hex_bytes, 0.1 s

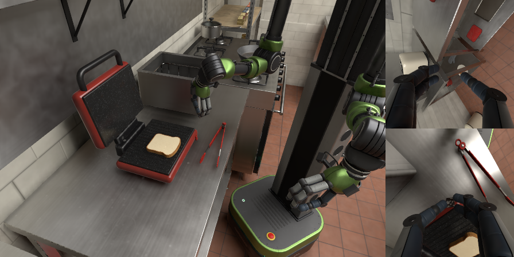R 34 592 863, 0 100 0, 58 0 -81, 11, tips 0 -13 145, 12 15 146, -12 15 146. L 277 540 374, -73 67 -13, 66 75 11, 40, tips 0 29 146, 12 -27 147, -12 -28 147. Camera 703, 0 62 78, 100 -1 0

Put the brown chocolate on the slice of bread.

70E82F7F180580B72FFFF800800800800800800800800800800800800800800800AF0800800800800800800800800800
